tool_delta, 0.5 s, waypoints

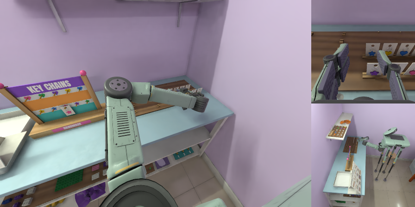R 125 408 583, -33 34 88, 94 0 35, 53. Base. Head -21 42. Camera 546, 0 66 75, 100 0 0

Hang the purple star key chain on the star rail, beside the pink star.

R482533515499500500500 B500500500 E501500
